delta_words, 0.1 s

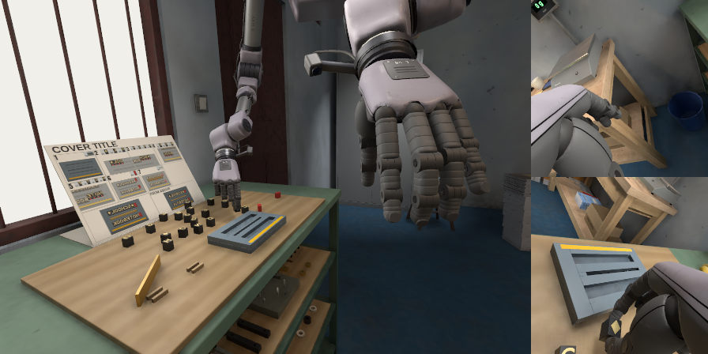R -104 234 722, 0 100 0, 17 0 -99, 5, tips 13 33 124, 22 62 125, 5 44 69, -11 40 61, -27 38 56. L 120 75 257, 0 100 0, 12 0 99, 96, tips 15 12 123, 26 -105 124, 5 -106 125, -16 -106 122, -40 -102 103. Base. Camera 292, -1 21 98, 100 5 0

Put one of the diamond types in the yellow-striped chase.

R left 2 up 24 near 19 ccw 5 close 5t502511496i499489496m500500497r500501497l500500498 L right 0 B500500500
